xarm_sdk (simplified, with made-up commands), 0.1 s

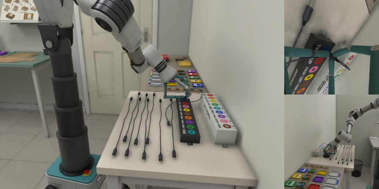R 606 114 33, 66 11 -74, 73 12 67, 10, tips 0 -13 165, 9 5 166, -10 6 166. Base. Camera 611 -817 426, -24 90 -38, 97 25 0
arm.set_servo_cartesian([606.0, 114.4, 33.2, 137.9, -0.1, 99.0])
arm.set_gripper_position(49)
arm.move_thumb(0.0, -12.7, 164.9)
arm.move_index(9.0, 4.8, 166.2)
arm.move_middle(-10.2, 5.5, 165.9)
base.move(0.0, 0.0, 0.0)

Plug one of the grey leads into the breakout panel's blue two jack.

arm.set_servo_cartesian([604.5, 115.0, 29.2, 137.9, -0.1, 99.0])
arm.set_gripper_position(0)
arm.move_thumb(0.0, -6.3, 161.6)
arm.move_index(-1.8, 0.3, 160.1)
arm.move_middle(-0.2, 1.4, 161.7)
base.move(0.0, -0.1, 0.0)
